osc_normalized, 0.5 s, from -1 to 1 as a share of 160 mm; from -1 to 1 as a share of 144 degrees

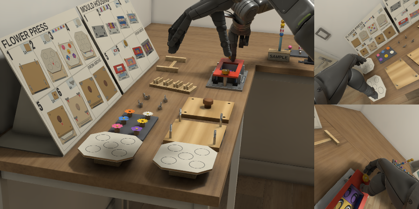R 490 -365 863, 0 0 -100, 18 -98 0, 35, tips 15 22 124, 24 72 125, 6 72 125, -10 41 62, -21 39 57. L 499 307 1058, 0 0 -100, -100 0 0, 96, tips 15 12 123, 21 -106 124, 4 -106 125, -13 -107 122, -28 -104 102. Base. Camera 333 1354 1340, 23 -90 -37, -97 -25 3

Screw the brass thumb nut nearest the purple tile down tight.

[-0.046, 0.056, 0.302, 0.000, 0.000, 0.031, -0.14, 0.001, -0.076, 0.000, 0.000, 0.075, 0.000, 0.000, 0.074, 0.001, 0.000, -0.003, 0.019, 0.001, -0.002, 0.019, 0.000, 0.000, 0.000, 0.000, 0.000, 0.000, -1.00, 0.000, 0.000, 0.000, 0.000, 0.000, 0.000, 0.000, 0.000, 0.000, 0.000, 0.000, 0.000, 0.000, 0.000, 0.000, 0.000, 0.000, 0.000]
